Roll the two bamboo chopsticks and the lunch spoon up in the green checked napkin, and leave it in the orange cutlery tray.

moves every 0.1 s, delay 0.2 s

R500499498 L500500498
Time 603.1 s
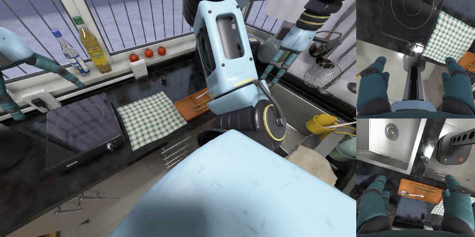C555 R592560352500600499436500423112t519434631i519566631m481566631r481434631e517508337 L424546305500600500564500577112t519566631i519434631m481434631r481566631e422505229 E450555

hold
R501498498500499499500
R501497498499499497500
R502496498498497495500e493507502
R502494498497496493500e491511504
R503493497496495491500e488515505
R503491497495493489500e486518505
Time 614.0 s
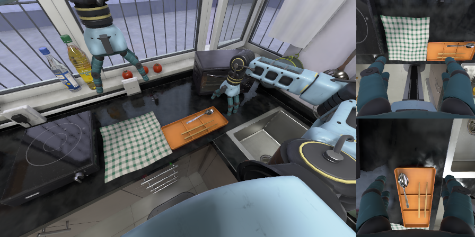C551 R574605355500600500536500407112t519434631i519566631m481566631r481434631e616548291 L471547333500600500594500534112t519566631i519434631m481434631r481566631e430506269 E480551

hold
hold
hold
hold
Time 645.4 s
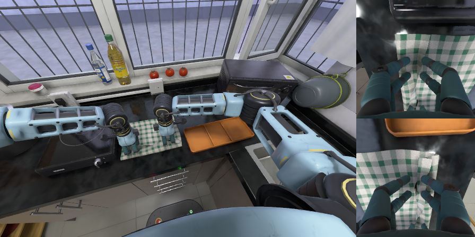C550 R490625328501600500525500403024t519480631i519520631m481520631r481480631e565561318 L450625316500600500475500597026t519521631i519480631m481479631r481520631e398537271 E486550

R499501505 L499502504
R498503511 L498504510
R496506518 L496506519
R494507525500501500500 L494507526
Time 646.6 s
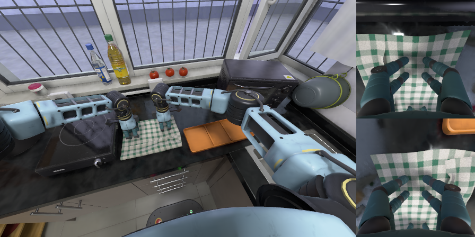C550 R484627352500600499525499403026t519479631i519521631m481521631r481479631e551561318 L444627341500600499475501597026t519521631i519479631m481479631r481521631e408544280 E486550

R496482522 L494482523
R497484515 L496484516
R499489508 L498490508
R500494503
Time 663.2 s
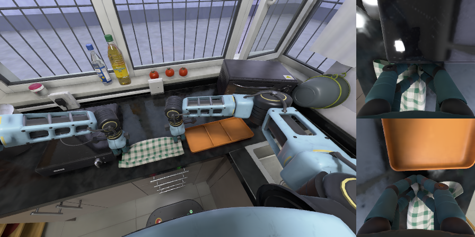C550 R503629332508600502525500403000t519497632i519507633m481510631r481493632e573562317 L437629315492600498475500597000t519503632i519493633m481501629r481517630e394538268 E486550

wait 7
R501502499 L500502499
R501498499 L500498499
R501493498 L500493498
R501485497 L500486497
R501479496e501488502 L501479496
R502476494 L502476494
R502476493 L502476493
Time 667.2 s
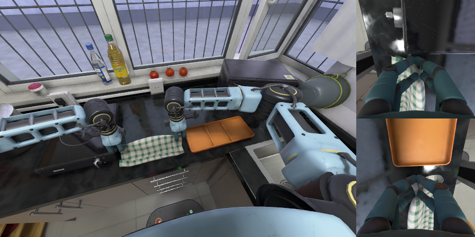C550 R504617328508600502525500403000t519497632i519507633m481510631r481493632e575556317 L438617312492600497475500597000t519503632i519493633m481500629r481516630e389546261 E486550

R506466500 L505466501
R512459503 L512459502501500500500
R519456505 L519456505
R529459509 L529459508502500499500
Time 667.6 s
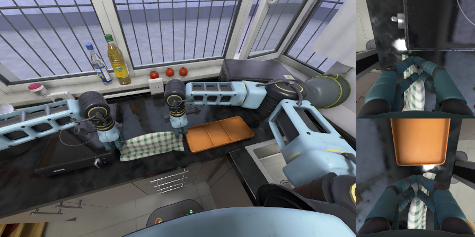C550 R506607329508600502525500403000t519497632i519507633m481510631r481493632e577551318 L439607312492600498475500597000t519503632i519493633m481500629r481516630e389542261 E486550

R537465512500499500500 L537465511502500498500
R544474515 L545474514503500498500
R548481517 L549481515503499498500
R550487518 L550487516503499498500
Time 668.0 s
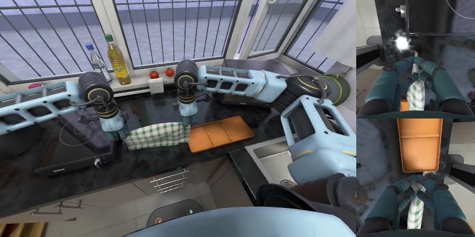C550 R517594333508600502525500403000t519497632i519507633m481510631r481493632e587546314 L450594316493600501475498597000t519503632i519493633m481500629r481516630e394538268 E486550

R551491519 L551491517503499498500
R551494519 L551495517503500497500e537494526
R551496519 L551498517504500497500
R551498519500499499500 L551500517504500497500
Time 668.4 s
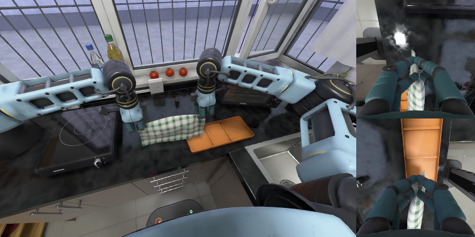C550 R534591340508600502526500403000t519497632i519507633m481510631r481493632e599546307 L467591322495600503474496597000t519503632i519493633m481500629r481516630e406536278 E486550

R551500519 L550501517504499497500
R551502520 L550503518504499497500
R551503520 L550504518
R550504520 L550505518504500498500
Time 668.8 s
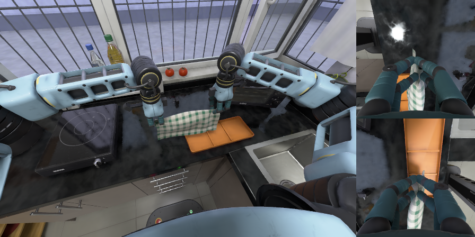C550 R551591347508600502526499404000t519497632i519507633m481510631r481493632e607546300 L485591329498600507474493596000t519503632i519493633m481500629r481516630e420535285 E486550

R550505519 L550506518504500497500
R549506519 L549508518505499497500
R549507519 L548510518504499497500
R545509518501499499500 L545511516504499497500
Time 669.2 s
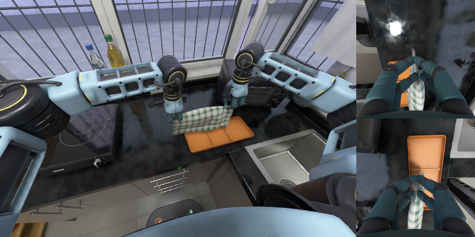C550 R568593354508600501527499404000t519497632i519507633m481510631r481493632e612547294 L502593335500599510473490596000t519503632i519493633m481500629r481516630e436537289 E486550

R540510515 L540512514504500497500
R531511511 L530513511505500498500
R522512507 L521514507504500498500
R513514498 L512515499502500499500
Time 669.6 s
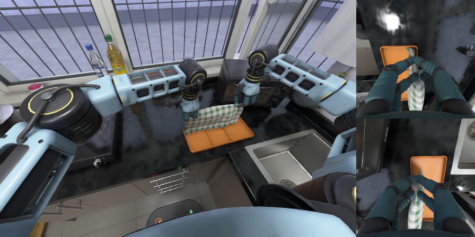C550 R582596360508600502527499404000t519497632i519507633m481510631r481493632e614548291 L516597340502599514472488595000t519503632i519493633m481500629r481516630e451540290 E486550

R508516490 L508516490498500501500
R507517480 L506516481495500503500
R507517473 L507516474493500504500
R508517469 L508516470493500505500
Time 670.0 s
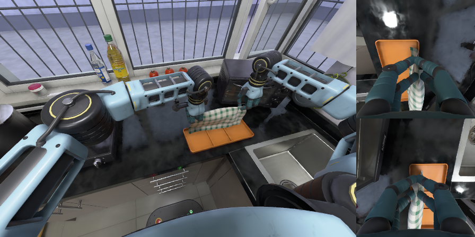C550 R586602358508600502527500404000t519497632i519507633m481510631r481493632e616549288 L520603339502599513472488595000t519503632i519493633m481500629r481516630e455543290 E486550

R508518468 L509518468492500505500
R507520469 L508519470493500505500
R507521470 L507521472493500504500
R506522474 L506521475495500504500
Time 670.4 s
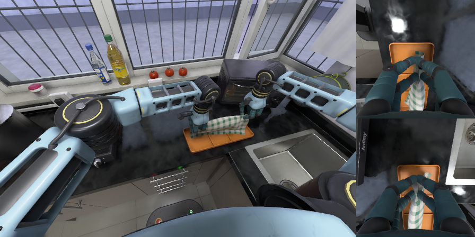C550 R589609348509600503528500404000t519497632i519507633m481510631r481493632e621549279 L523609329496600504473495596000t519503632i519493633m481500629r481516630e459546289 E486550

R505521479 L505521479496500503500e509523497
R503519486 L503519486e505525497
R501516494 L500516493
R498512503 L497512503501500499500
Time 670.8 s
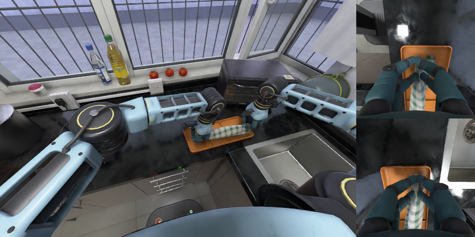C550 R591616341508600502527500404000t519497632i519507633m481510631r481493632e623548274 L525616322492600499473499596000t519503632i519493633m481500629r481516630e461552289 E486550

R495509511 L495509510503500497500
R494507515 L494508515504500496500
R493508517 L493509517505500496500
R494509517 L493511516506500496500
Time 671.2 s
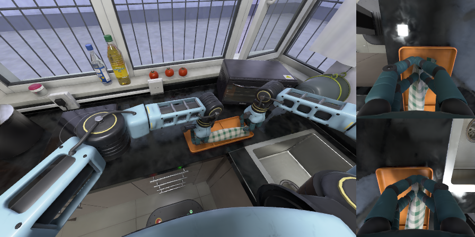C550 R590620343508600502527499404000t519497632i519507633m481510631r481493632e622549277 L524620324494600501473498596000t519503632i519493633m481500629r481516630e460555289 E486550

R495511516 L494513514506500496500
R496512513501500500500 L495514511505500497500
R497512509 L496513508504500497500
R498509504 L497509505
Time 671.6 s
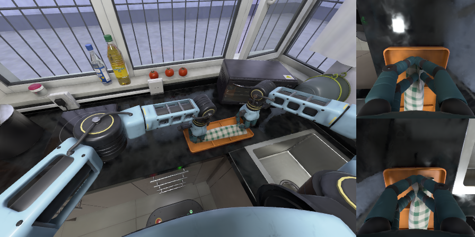C550 R589624349508600502527499404000t519497632i519507633m481510631r481493632e620551282 L523624330499600507472493596000t519503632i519493633m481500629r481516630e458557289 E486550

hold
hold
R499499499
hold
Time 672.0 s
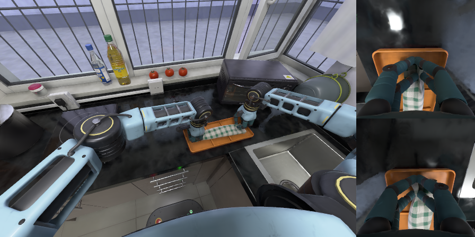C550 R588627350508600502527500404000t519497632i519507633m481510631r481493632e619552284 L522627332500600509472492596000t519503632i519493633m481500629r481516630e457558289 E486550

hold
hold
hold
R498498499 L499499498
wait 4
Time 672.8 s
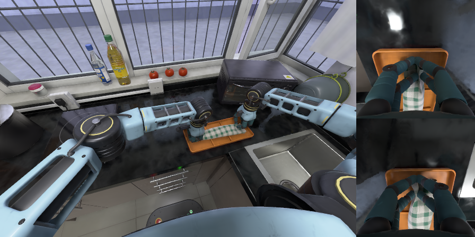C550 R588626351508600502527500404000t519497632i519507633m481510631r481493632e619552284 L522627332500600509472492596000t519503632i519493633m481500629r481516630e457558289 E486550

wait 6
Rt500514492i500476486m500481491r500521489 Lt500486492i500524486m500513491r500481492
Rt500502496i500490493m500492496r500508495 Lt500498496i500510493m500501497r500489496
Rt500490499i500505497m500504500r500494499 Lt500510499i500495497m500487501r500498500
Rt500487499i500510498m500507500r500490499 Lt500513499i500490498m500484502r500502501
Rm500509501r500489500 Lm500483502
Lm500490501
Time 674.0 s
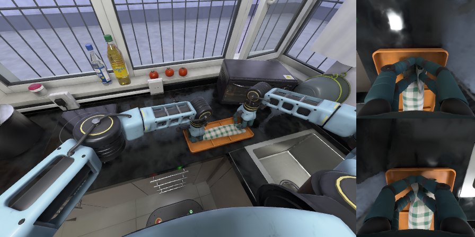C550 R588626351508600502527500404003t519490631i519509631m481512630r481490631e619552284 L522627332500600509472492596004t519511631i519491631m481491630r481514630e457558289 E486550

Rm500503500r500497500 Lm500496500
L499499499
R499497500i500501500 L498496500m500501500
R498492503 L498492502
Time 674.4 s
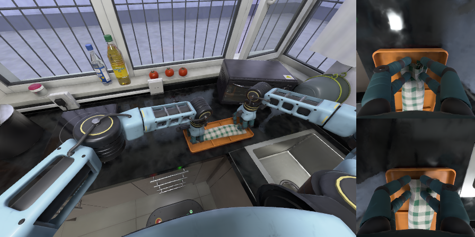C550 R588626351508600502527500404017t519483631i519516631m481517631r481483631e619552284 L522627332500600509472492596017t519517631i519484631m481482631r481517631e457558289 E486550

R497485505e499494505 L497485505
R497477506t500498500i500502500m500502500r500498500e497495505 L497478506t500502500i500498500m500498500r500502500
R498469505500500500500t500486500i500514500m500513500r500486500e499494503 L496468505t500514500i500486500m500486500r500514500
R499463502499500501500t500474500i500526500m500525500r500475500e501494500 L494459500499500500500t500526500i500474500m500475500r500526500
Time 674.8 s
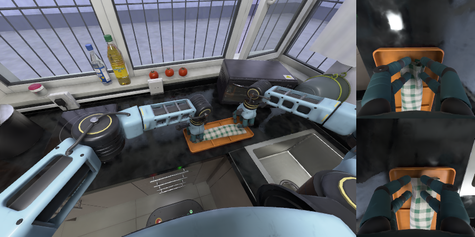C550 R587622352508600503527500404018t519483631i519517631m481518631r481483631e618551285 L522623333500600509472492596018t519517631i519483631m481483631r481517631e456556289 E486550

R500460497499500502500t500472500i500529500m500528500r500472500 L491455492498500500500t500528500i500471500m500472500r500529500
R502459491m500521500 L487456484m500479500
R503461484499500502500 L483460476498500500500
R505464479499500502500 L480464470497500501500
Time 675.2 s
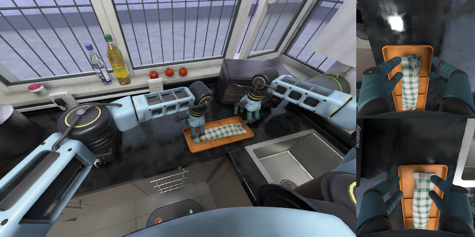C550 R587610352507600502527500404072t519455631i519544632m481543631r481457631e619549283 L519609332500600507472493596072t519545631i519457631m481457631r481543632e452549290 E486550

R506467474499500503500 L478469465
R508471470 L477473462497500500500
R508475469499500502500r500499500 L478478462497500500500
R508479470499500502500 L479482464496500500500
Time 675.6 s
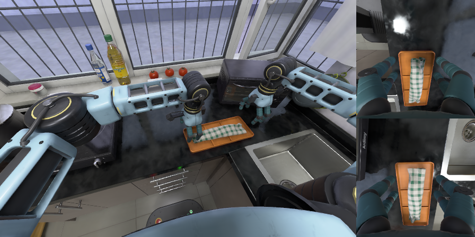C550 R590598345504600501528500404079t519452631i519548631m481548631r481453631e623547276 L513598321500600506472495596080t519548631i519452631m481452631r481548631e441544291 E486550

R507484474499500503500 L482487469
R506488478 L485490475496500501500
R503492485499500502500 L490494483
R502496491
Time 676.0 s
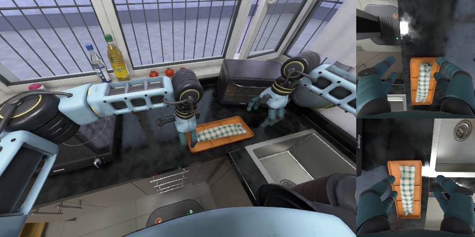C550 R592592336501600501528501404080t519452631i519548631m481548631r481452631e625546267 L507592311500600503472498596080t519548631i519452631m481452631r481548631e432542290 E486550

hold
hold
hold
L499499498
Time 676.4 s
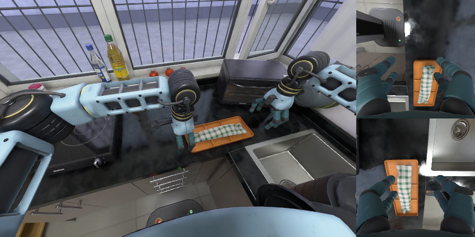C550 R593591334500600500528500404080t519452631i519548631m481548631r481452631e626546265 L505592309500600501472499596080t519548631i519452631m481452631r481548631e431542290 E486550

hold
hold
R499499499
hold
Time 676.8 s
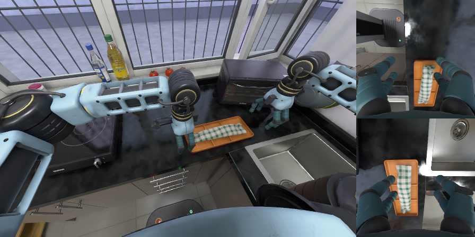C550 R593591334500600500528500404080t519452631i519548631m481548631r481452631e626546265 L505592309500600501472499596080t519548631i519452631m481452631r481548631e431542290 E486550

hold
hold
hold
hold
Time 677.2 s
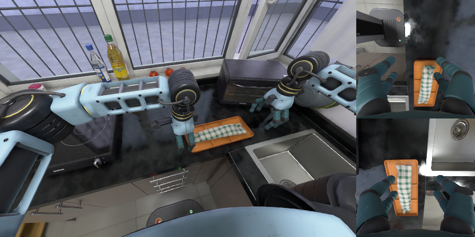C550 R593591334500600500528500404080t519452631i519548631m481548631r481452631e626546265 L505592309500600500472499596080t519548631i519452631m481452631r481548631e431542290 E486550

done
